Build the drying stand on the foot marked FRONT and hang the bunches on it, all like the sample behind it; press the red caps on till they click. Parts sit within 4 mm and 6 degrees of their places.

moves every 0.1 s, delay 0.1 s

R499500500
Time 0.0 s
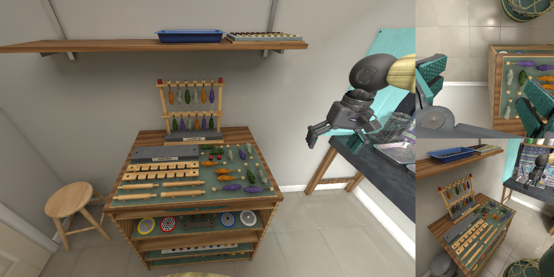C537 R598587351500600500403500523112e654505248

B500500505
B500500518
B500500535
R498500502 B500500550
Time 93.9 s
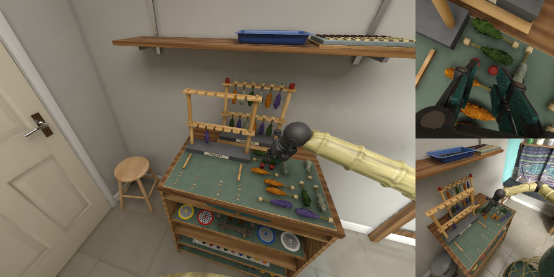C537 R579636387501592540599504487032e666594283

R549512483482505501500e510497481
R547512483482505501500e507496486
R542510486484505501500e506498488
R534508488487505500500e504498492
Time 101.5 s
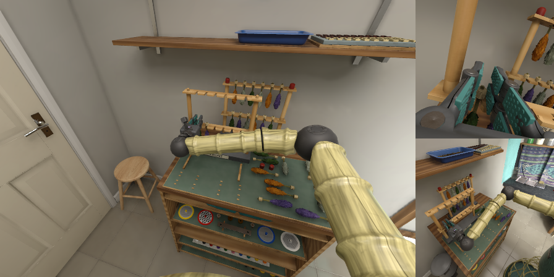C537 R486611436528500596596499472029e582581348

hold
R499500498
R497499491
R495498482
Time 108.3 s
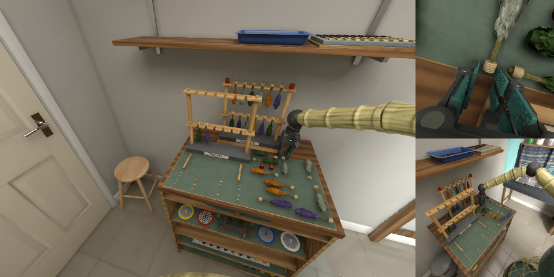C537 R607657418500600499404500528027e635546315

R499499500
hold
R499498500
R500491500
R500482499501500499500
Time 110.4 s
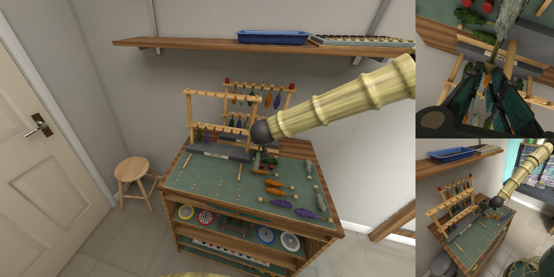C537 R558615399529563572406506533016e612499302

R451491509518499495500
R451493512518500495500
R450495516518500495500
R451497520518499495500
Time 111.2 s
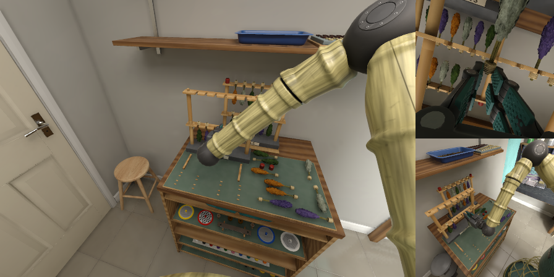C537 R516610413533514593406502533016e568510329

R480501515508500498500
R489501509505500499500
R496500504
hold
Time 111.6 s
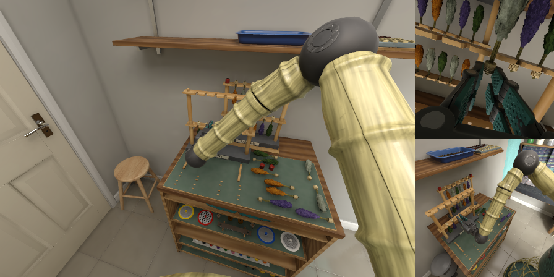C537 R506610420532500595405500532016e557517335

R501500500
hold
R500500501
R502500505
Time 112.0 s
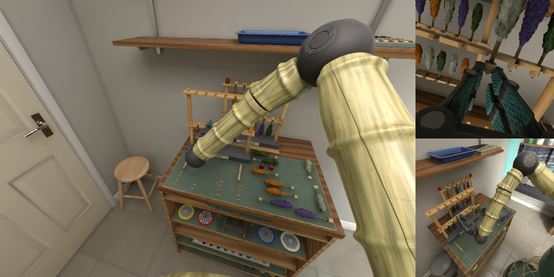C537 R506610420532500595405500532016e557517335

R504499511
R505499516
R505500518
R504500516
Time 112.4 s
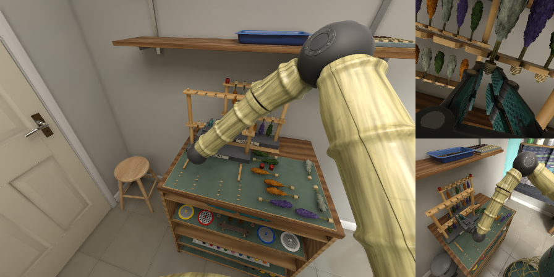C537 R508610425532500595405500532016e557518335

R503500512
R502501507
R501503502500500500512
R500502500
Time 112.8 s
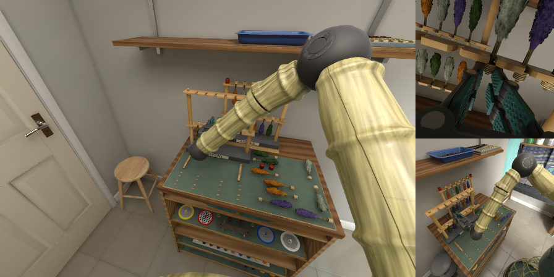C537 R509611430532500595405500532016e558519336

hold
hold
R499499499
R497499492
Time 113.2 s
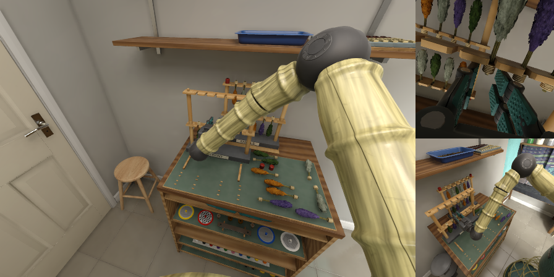C537 R509611430532500595405500532028e558520336

R495498483500500500504
R492497474499501501500
R492496471498502502500e502494496
R496499477495505506500
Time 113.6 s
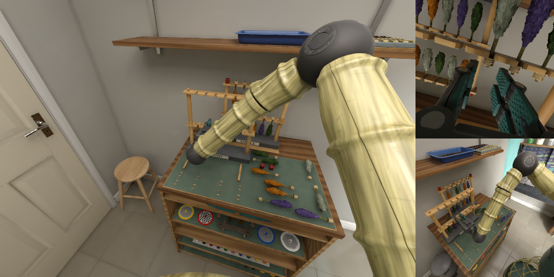C537 R506610420533502594406499533032e557517335

R503502486493508511500
R508504491491510513500
R511505491491510512500
R513505490491510512500
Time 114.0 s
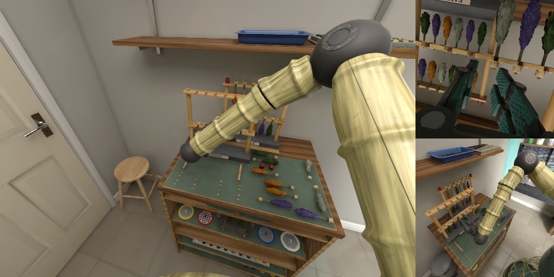C537 R508611415543518589411489545032e563517334

R516505490492510513500
R519506490492510513500
R521508490492510512500
R523509490492510512500e534510498
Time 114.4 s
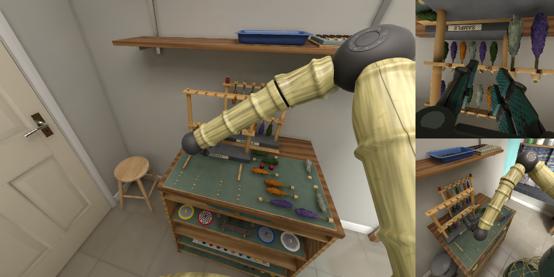C537 R515614411550537579422480559032e574519334

R524509489492510513500e538511496
R526509489492511513500e537510494
R526509490492511513500e535510493
R527510490492511513500e537511492
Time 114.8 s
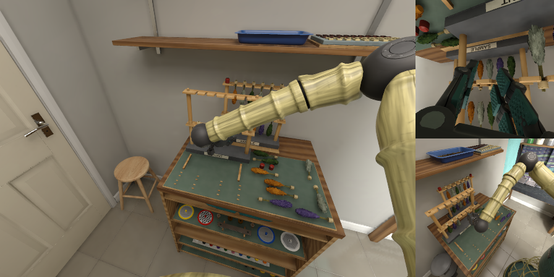C537 R526618406552555565437474573032e589523332

R528510489493510512500e537512491
R530511489493510512500e538512489
R530511489492511513500e539513487
R531511489492511513500e539514485
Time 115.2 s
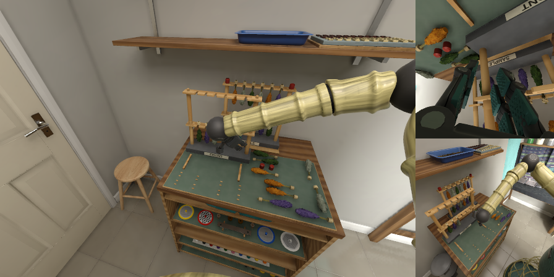C537 R538623401549571550455472584032e606528327

R532512489493511512500e539515484
R532512489493511512500e538516483
R531512489493511512500e537516481
R532512489493511513500e537517479
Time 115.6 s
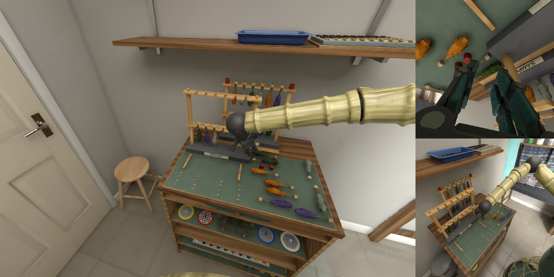C537 R552628396541584534475474593032e623535320

R533512489493511513500e537517477
R534513489493511512500e536518476
R533513488493511512500e533518476
R532513488493511512500e533519474
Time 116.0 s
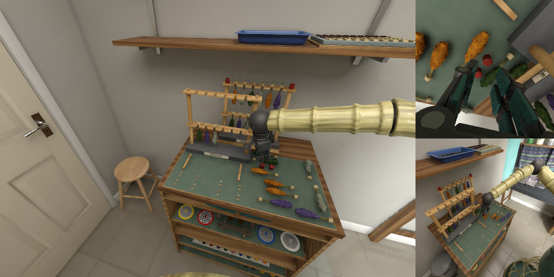C537 R568634390527595518498482598032e642544308

R532513488494512512500e531520474
R533514488494512512500e529519473
R533513489494511512500e527519473
R528512490494510511500e523518476
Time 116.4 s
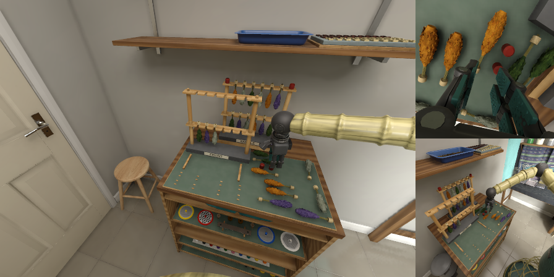C537 R581639385513599507515491598032e652550299

R522509491495508509500e517515481
R515507494497506506500
R509504496498504503500
hold
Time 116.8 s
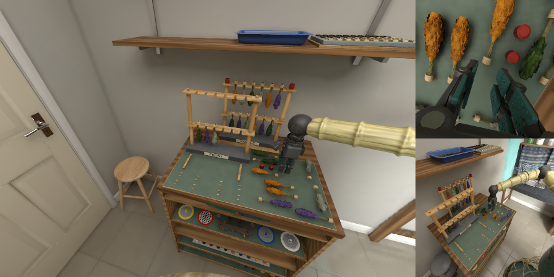C537 R590644382500600500527500596032e660557289

R500500500500500500500
hold
hold
R500510500500499500500
R501520501500498500500
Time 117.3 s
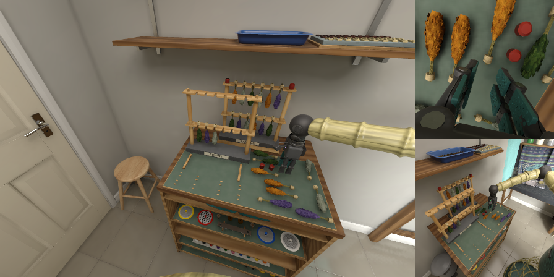C537 R590644382500600500527500596032e660557289

R501525500
R500525500e500513504
R499519500
R500513500
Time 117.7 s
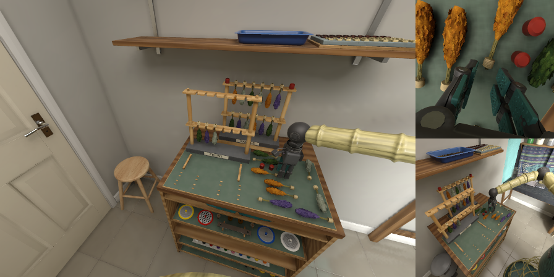C537 R590654382500600499526501597032e660561291

R500507500
R499503500
hold
hold
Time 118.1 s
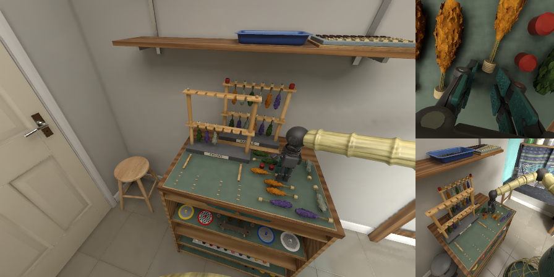C537 R590658382500600500526500597032e660563292

R499499500500500500482
hold
hold
R500500500
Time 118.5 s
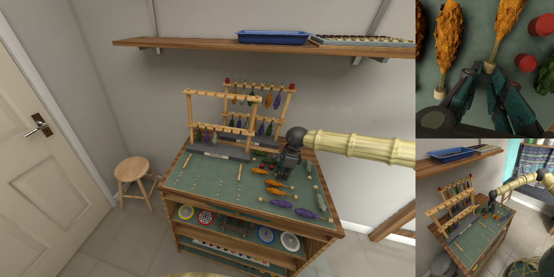C537 R590658382500600499526500597016e660563292

R500498500
R500491500
R499482500500500499500
R498477500502498496500e498490500
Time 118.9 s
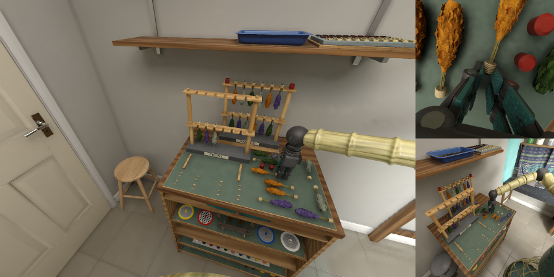C537 R590656382500600499526500597016e660562291

R495477501503496492500
R490479504504494488500
R485481506505492485500
R480481507506491484500
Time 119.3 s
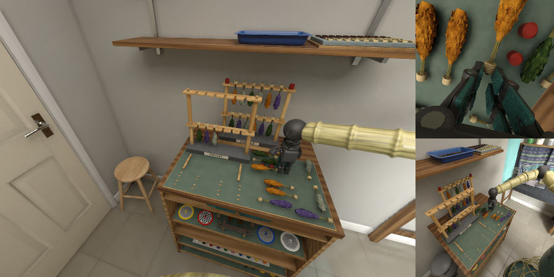C537 R588647383511599504520494598016e657556293

R477483506507491485500e476480522
R474484508507491486500e475483523
R473484509506490485500e471482525
R472485510506490485500
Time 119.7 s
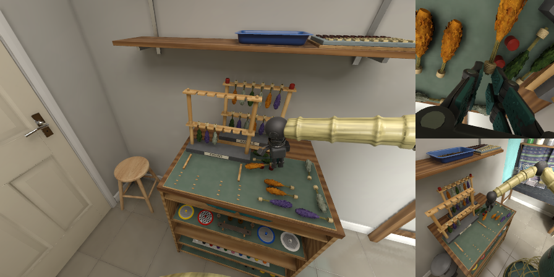C537 R579639386532593516504482598016e647546303

R470486509507490486500
R470485510507490486500e465482524
R470486510507490486500e464484523
R469487511507489486500e463484522
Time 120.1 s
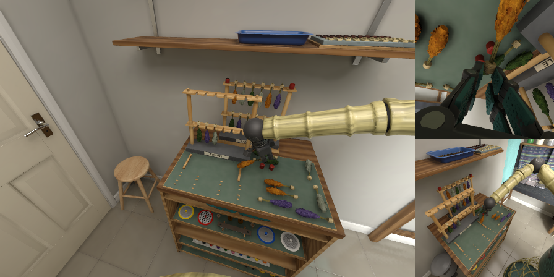C537 R565632391549581533481473594016e629536316

R470487511506489486500e462484520
R470487511506490487500e461486519
R470488511507490487500e461487517
R471488511507489486500e462487515
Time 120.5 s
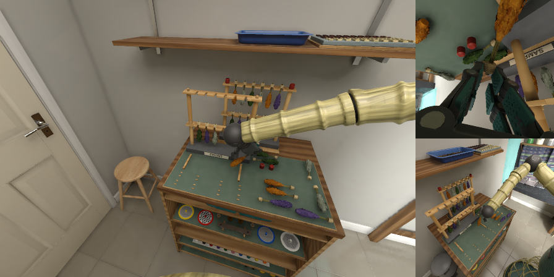C537 R552626396558566548461470587016e612530325

R472488511507489486500e462489514
R472488512507489487500
R473489512507489487500
R474489512507489487500
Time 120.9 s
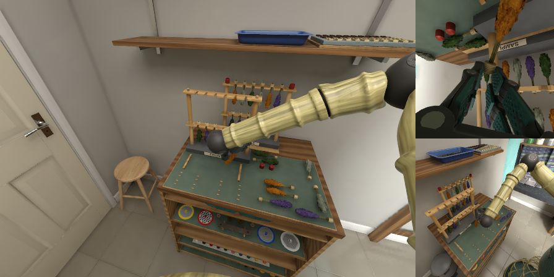C537 R542622401560550562444472578016e600526329

R475489512506489487500
R476490512506488487500e469491505
R478491512507488487500e471492504
R479491512507488486500e471492503
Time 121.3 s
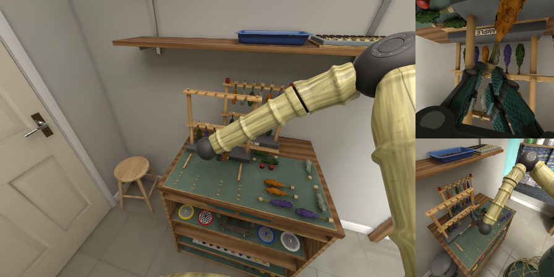C537 R530616407556529578424479562016e581520333

R480491512506489487500e473493502
R481491512506489487500e474493501
R484491512506489487500
R487493511506490489500
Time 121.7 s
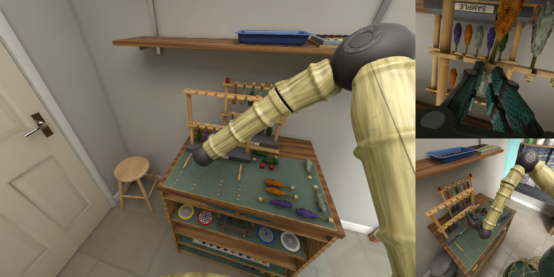C537 R521612413546511588412491547016e570517333

R489494509505491491500
R493496506503494493500
R496497503502496496500
hold
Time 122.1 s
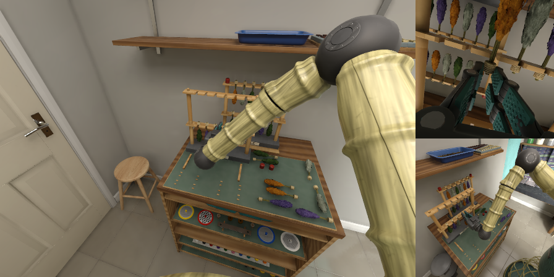C537 R518610416537501593407500537016e565516333

hold
hold
R500499505
R501499511
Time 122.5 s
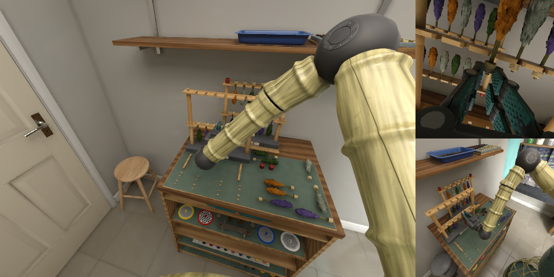C537 R517610417535500594406500535016e564515333

R503500517
R505500519
R505500516
R503500511
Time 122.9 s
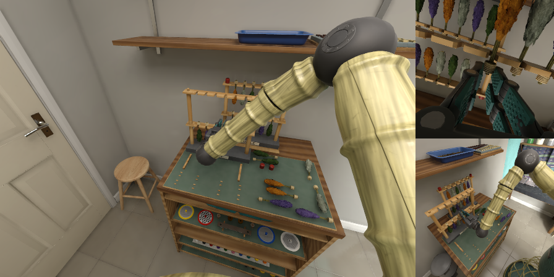C537 R518610423535500594406500535016e565517334

R501501506
R501503503500500500512
hold
hold
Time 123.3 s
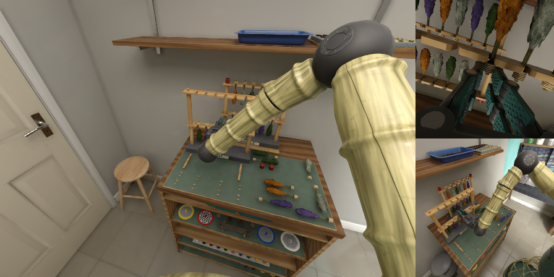C537 R520610427535500593407500535021e565518334

hold
R499500498
R496499491
R493498483500500500504
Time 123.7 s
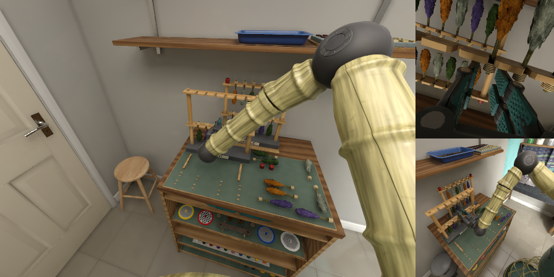C537 R520611426535499593407500535028e565518335

R491497475498500499500
R490497472496499499500e500490494
R492498479491498498500e506486491
R496500488486497496500e510483488
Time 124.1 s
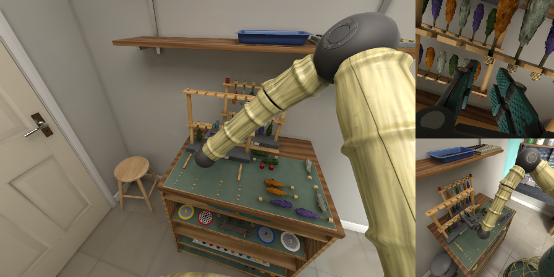C537 R515610416534504594406503534032e565513332

R498501492483496495500
R499502491482496495500
R500503490483495495500
R501503490483494496500
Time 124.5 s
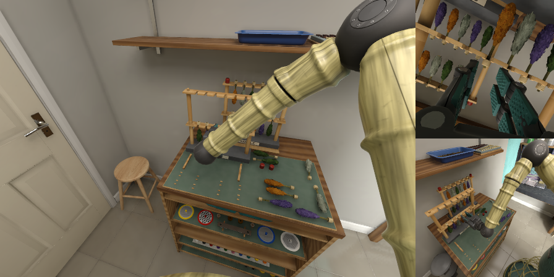C537 R515610412531522593405516528032e568506327

R502504489483494496500
R503504488483494495500
R504505487484493495500
R504505487484493495500
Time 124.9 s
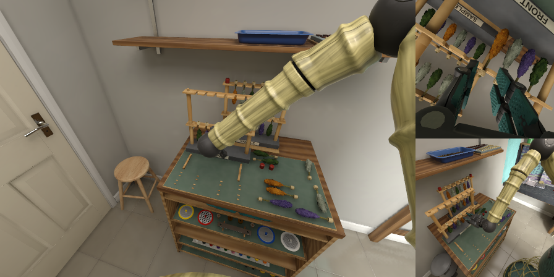C537 R515612407525543587405527514032e573499320

R506506487484492495500
R506507486484492495500
R507507484484492495500
R508507484484491496500
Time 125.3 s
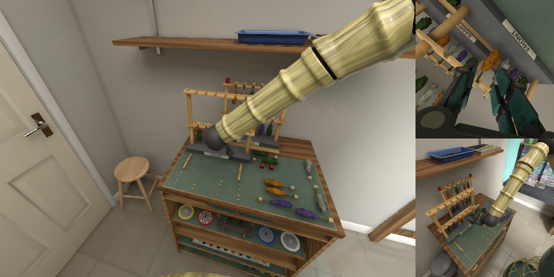C537 R518615401519561577407536495032e578494314

R509508484485490496500
R510509483485490496500
R510510482485490496500
R510509482486489496500e512496492
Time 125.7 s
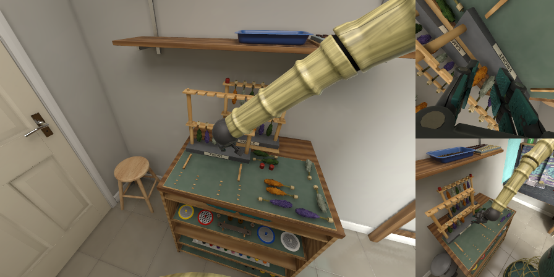C537 R522619394514576564411538474032e582489309

R512510481486489496500e515499493
R514511480486489496500e517501494
R514512479486488496500e520504496
R514512479487487497500e524507497
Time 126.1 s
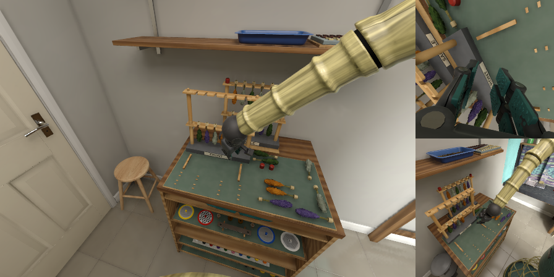C537 R527623386509587548420535452032e588488305

R515513478487487497500e527511498
R516513477488487497500e530514499
R517514477488487497500e532516499
R517514476488486498500
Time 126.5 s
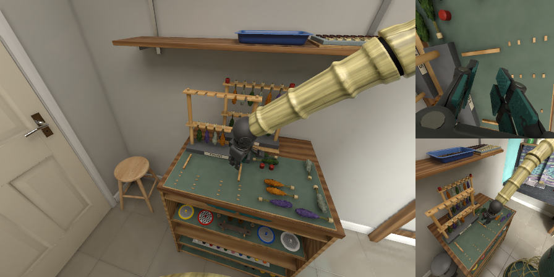C537 R533629376505595532433527431032e600492304

R518515475488486498500
R519515474488486498500
R520516473489485499500e532521497
R520516474490485500500e532522496
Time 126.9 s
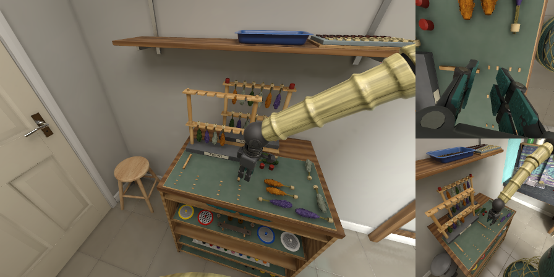C537 R541636365503599516450515415032e613500303

R519515476491487500500e526519496
R515513479492490500500e520516496
R509508486495493500500e513511497
R506505492497495500500
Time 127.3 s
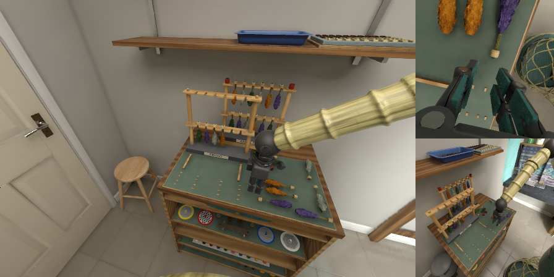C537 R549642354500600503467503406032e625508300

R503502497
hold
hold
hold
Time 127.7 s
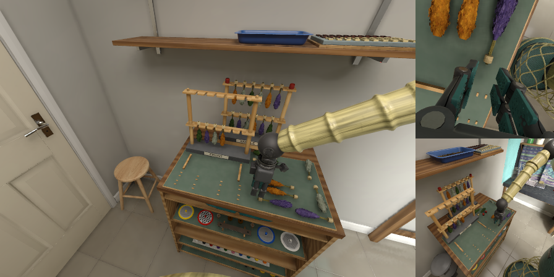C537 R550643352500600500471500404032e627510300

hold
R500510500500501500500
R499520499
R499525500500501499500e494511515
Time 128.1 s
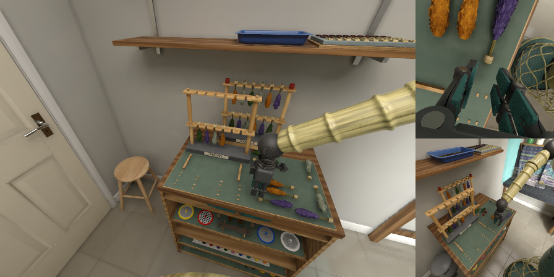C537 R550646352500600500471500404032e626511302

R499524500
R500519500
R500513499
R500507499
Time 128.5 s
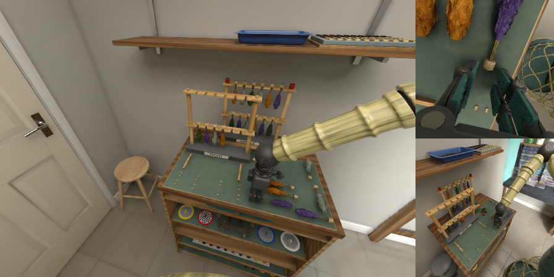C537 R550656352501600500470500405032e624515307

R499503500
hold
R500500500
R500500500500500500482
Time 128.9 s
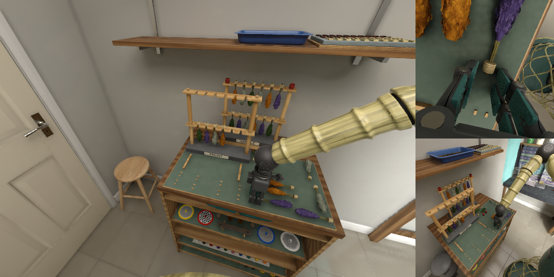C537 R550657352501600500470500405032e624515308

hold
hold
hold
hold
hold
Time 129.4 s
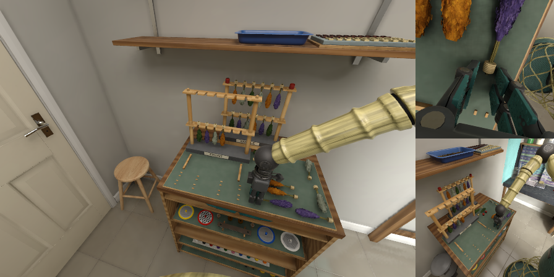C537 R550657352501600500470500405020e624515308

hold
hold
R500498500
R500490500
R499482500500501500500
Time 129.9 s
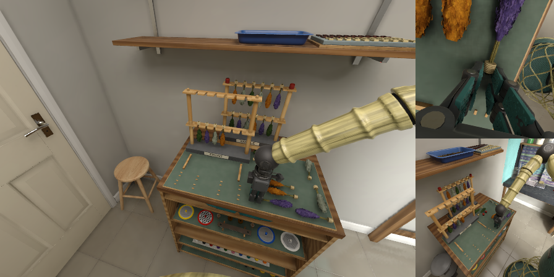C537 R550656352501600500470500405016e624515308

R498480501501505499500e499488491
R497482502502509497500e491485495
R495485506504513496500e482481499
R493487508506516496500e475479501
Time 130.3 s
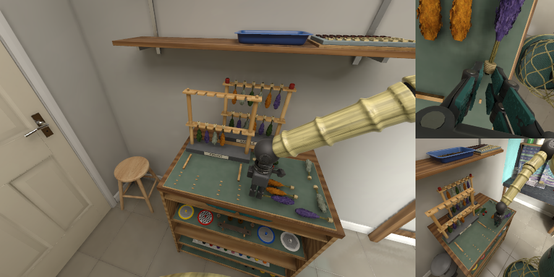C537 R549648353504600503458505409016e620508304

R492487510507517496500e473478501
R492487511507516497500
R491486513508516498500
R490486515510516499500
